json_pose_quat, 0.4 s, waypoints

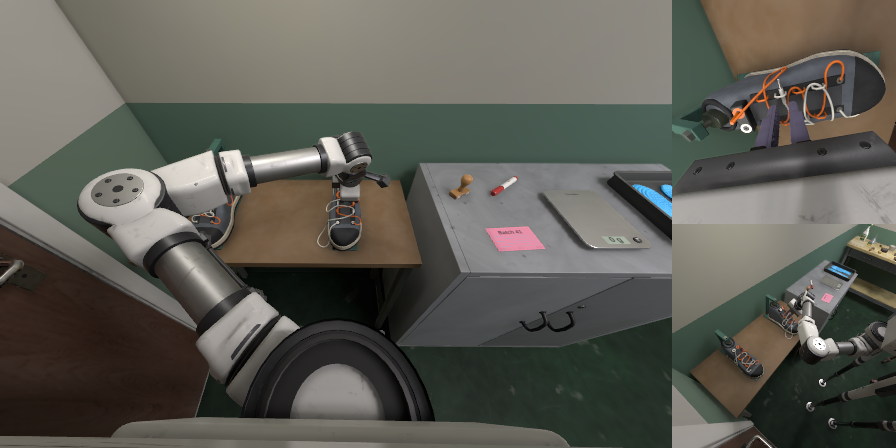R 742 -27 140, 43 0 -90, -90 -1 -43, 15. Base. Camera 246 1 601, 63 1 -77, 1 -100 0
{"arm": {"position": [0.742, -0.027, 0.140], "rotation": [0.157, -0.693, 0.686, -0.158], "gripper": 0.015}, "base": [0.000, 0.000, 0.000]}

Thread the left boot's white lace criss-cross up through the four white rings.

{"arm": {"position": [0.739, -0.034, 0.145], "rotation": [0.156, -0.693, 0.686, -0.157]}}
